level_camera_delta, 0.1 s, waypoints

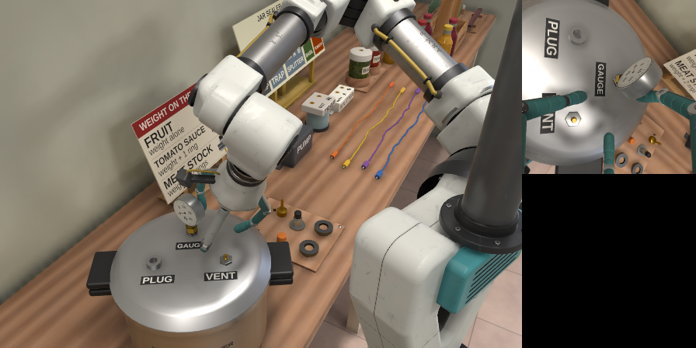R -81 574 596, -29 89 35, 39 -23 89, 71, tips 0 -40 200, 38 25 200, -35 20 200. Camera 822, 0 61 79, 100 0 0

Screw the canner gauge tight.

R462500477500498499496i496495499m500501499
